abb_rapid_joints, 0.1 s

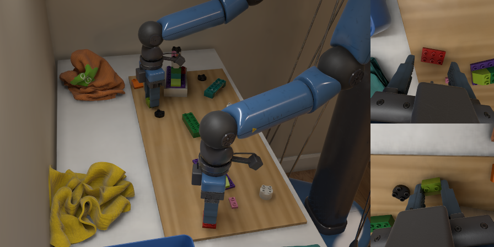R joints -8 17 61 0 -78 -4, 517 -157 31, 0 0 -100, 20 -98 0, 31. L joints 17 8 79 0 -86 -34, 461 334 61, 0 0 -100, -29 -96 0, 62. Torso joints 782. Base. Camera 693 989 825, -19 -77 -61, -98 22 4
T_ROB_R: MoveAbsJ [-7.7,16.5,61.1,-0.3,-77.7,-3.9], vmax, fine, tool0;
T_ROB_R: g_MoveTo 31.3;
T_ROB_L: MoveAbsJ [17.3,7.7,78.6,0.1,-86.5,-34.3], vmax, fine, tool0;
T_ROB_L: g_MoveTo 61.5;
Set_torso [782.0];
Set_base [0.0,0.0,0.0];

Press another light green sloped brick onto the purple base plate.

T_ROB_R: MoveAbsJ [-7.7,16.4,61.2,-0.2,-77.7,-4.0], vmax, fine, tool0;
T_ROB_R: g_MoveTo 0.3;
